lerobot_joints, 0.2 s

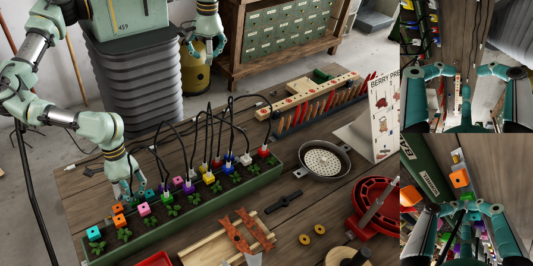R joints 70 42 -85 91 -141 82 79, 584 -240 64, 29 4 -95, -62 77 -16, 7, tips 0 -13 144, 8 5 142, -11 5 143. L joints 105 32 -84 114 -114 121 -102, 416 115 330, 0 0 -100, -81 -59 0, 42, tips 0 29 133, 25 -14 132, -25 -14 133. Torso joints 371. Base. Camera 1109 -311 802, -62 36 -70, 50 86 0
{"right_j1.pos": 69.8, "right_j2.pos": 42.1, "right_j3.pos": -84.9, "right_j4.pos": 91.4, "right_j5.pos": -141.2, "right_j6.pos": 82.3, "right_j7.pos": 79.1, "right_grip.pos": 5, "right_thumb_x.pos": 0.0, "right_thumb_y.pos": -13.2, "right_thumb_z.pos": 143.8, "right_index_x.pos": 8.3, "right_index_y.pos": 5.0, "right_index_z.pos": 142.4, "right_middle_x.pos": -10.8, "right_middle_y.pos": 5.2, "right_middle_z.pos": 143.0, "left_j1.pos": 104.7, "left_j2.pos": 31.8, "left_j3.pos": -83.7, "left_j4.pos": 113.5, "left_j5.pos": -114.3, "left_j6.pos": 120.8, "left_j7.pos": -101.8, "left_grip.pos": 29, "left_thumb_x.pos": 0.0, "left_thumb_y.pos": 28.7, "left_thumb_z.pos": 132.9, "left_index_x.pos": 25.2, "left_index_y.pos": -14.3, "left_index_z.pos": 132.2, "left_middle_x.pos": -25.1, "left_middle_y.pos": -14.4, "left_middle_z.pos": 132.8, "t1.pos": 370.9, "forward.pos": 0.0, "left.pos": 0.0, "turn_left.pos": 0.0}

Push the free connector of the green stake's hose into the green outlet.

{"right_j1.pos": 69.2, "right_j2.pos": 41.6, "right_j3.pos": -85.2, "right_j4.pos": 90.2, "right_j5.pos": -141.1, "right_j6.pos": 81.7, "right_j7.pos": 78.8, "right_grip.pos": 15, "right_thumb_x.pos": 0.0, "right_thumb_y.pos": 11.2, "right_thumb_z.pos": 127.9, "right_index_x.pos": -19.5, "right_index_y.pos": -10.8, "right_index_z.pos": 117.8, "right_middle_x.pos": 19.0, "right_middle_y.pos": -11.6, "right_middle_z.pos": 117.6, "left_j1.pos": 104.8, "left_j2.pos": 31.7, "left_j3.pos": -83.8, "left_j4.pos": 113.2, "left_j5.pos": -114.3, "left_j6.pos": 120.8, "left_j7.pos": -102.1, "left_grip.pos": 30, "left_thumb_x.pos": 0.0, "left_thumb_y.pos": 28.9, "left_thumb_z.pos": 132.5, "left_index_x.pos": 25.3, "left_index_y.pos": -14.3, "left_index_z.pos": 132.1, "left_middle_x.pos": -25.2, "left_middle_y.pos": -14.4, "left_middle_z.pos": 132.7, "t1.pos": 370.4, "forward.pos": 0.1, "left.pos": 0.0, "turn_left.pos": 0.0}
